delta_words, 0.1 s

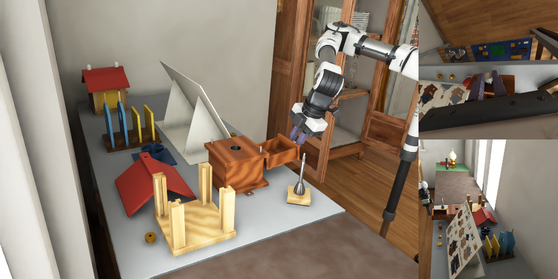R 271 448 933, -27 94 22, 43 32 -85, 19. Base. Camera 1288, 0 42 91, 100 0 0

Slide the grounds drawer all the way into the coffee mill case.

R left 10 down 17 near 4 tipaway 0 close 19
